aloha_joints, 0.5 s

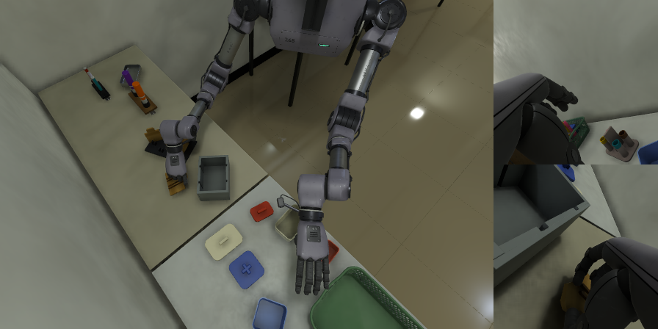R joints 11 23 91 34 -64 -29, 542 -393 27, 7 -11 -99, 90 43 2, 16, tips 15 24 109, 23 67 109, 5 44 67, -12 41 60, -27 39 54. L joints 50 -7 62 156 43 -163, 816 116 269, 55 11 -83, -82 -12 -56, 96, tips 15 12 123, 26 -105 124, 5 -106 125, -16 -106 122, -40 -102 103. Torso joints 439. Base. Camera 923 6 996, -46 -14 -88, -26 97 -1
[0.871, -0.129, 1.077, 2.721, 0.746, -2.847, 1.00, 0.015, 0.012, 0.123, 0.026, -0.105, 0.124, 0.005, -0.106, 0.125, -0.016, -0.106, 0.122, -0.040, -0.102, 0.103, 0.190, 0.407, 1.585, 0.599, -1.125, -0.505, 0.17, 0.015, 0.024, 0.109, 0.023, 0.067, 0.109, 0.005, 0.044, 0.067, -0.012, 0.041, 0.060, -0.027, 0.039, 0.054, 0.439, 0.000, 0.000, 0.000]

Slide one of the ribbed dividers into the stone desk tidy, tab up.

[0.871, -0.129, 1.076, 2.722, 0.746, -2.848, 1.00, 0.015, 0.012, 0.123, 0.026, -0.105, 0.124, 0.005, -0.106, 0.125, -0.016, -0.106, 0.122, -0.040, -0.102, 0.103, 0.318, 0.454, 1.461, 0.742, -1.225, -0.238, 0.15, 0.015, 0.025, 0.108, 0.023, 0.064, 0.108, 0.005, 0.044, 0.067, -0.012, 0.041, 0.060, -0.027, 0.039, 0.055, 0.439, 0.000, 0.000, 0.000]
